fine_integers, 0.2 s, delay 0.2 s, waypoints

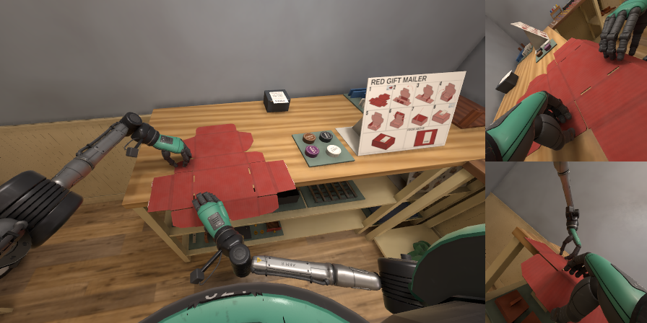R 369 76 -4, 58 27 -77, 69 34 64, 74, tips 14 -1 124, 21 88 126, 4 88 125, -12 89 122, -27 91 109. L 576 161 18, 1 -1 -100, -4 100 -1, 17, tips 15 -31 124, 21 -62 125, 4 -63 125, -13 -64 121, -28 -66 109. Base. Head -9 47. Camera 85 -13 547, 66 -10 -75, -15 -99 0
36856,7561,-386,14025,22422,8078,7432,1360,-107,12381,2100,8810,12554,406,8839,12517,-1234,8887,12161,-2740,9051,10862,57600,16088,1759,-554,31323,-106,1674,1518,-3072,12411,2085,-6210,12491,415,-6283,12513,-1254,-6397,12146,-2779,-6596,10934,0,0,0,-1508,8208

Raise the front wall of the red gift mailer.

37520,7801,-294,14029,22349,8160,6052,1566,679,12438,2095,8877,12554,403,8852,12519,-1238,8857,12161,-2708,9027,10847,57506,16203,743,-542,31381,-36,1815,1526,-3017,12439,2106,-6354,12508,414,-6324,12482,-1256,-6381,12125,-2773,-6584,10932,-17,21,0,-1553,8082
